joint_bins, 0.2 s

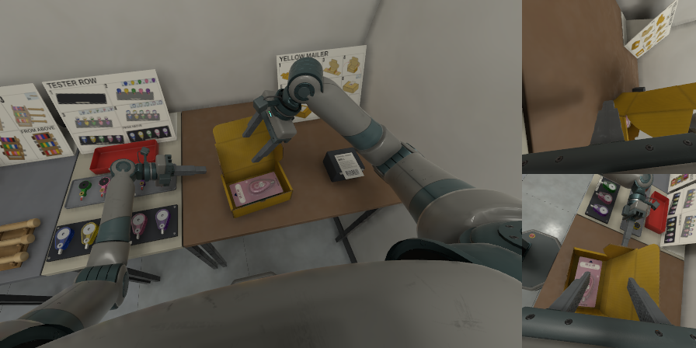R joints 43 30 -40 124 65 -99 -33, 527 -72 265, 15 44 -88, 96 14 23, 78. L joints 19 16 -7 78 81 -82 9, 607 116 72, 13 -90 -43, 6 -42 91, 0. Torso joints 903. Base. Head -12 58. Camera 123 -14 763, 52 -11 -85, -21 -98 0

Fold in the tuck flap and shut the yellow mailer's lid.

135 126 129 137 113 133 127 155 127 116 120 126 118 139 129 0 128 128 128 128 128 128
